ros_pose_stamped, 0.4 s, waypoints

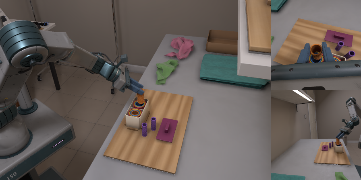R 331 474 157, 55 55 -63, 70 -71 0, 30. Camera 877 -156 761, -55 60 -59, 76 65 -4
pose: {position: {x: 0.3310, y: 0.4738, z: 0.1567}, orientation: {x: -0.834, y: -0.343, z: -0.400, w: 0.165}}
gripper: {position: 0.0296}

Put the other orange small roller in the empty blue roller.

pose: {position: {x: 0.3236, y: 0.4722, z: 0.1554}, orientation: {x: -0.834, y: -0.344, z: -0.399, w: 0.165}}
gripper: {position: 0.0236}
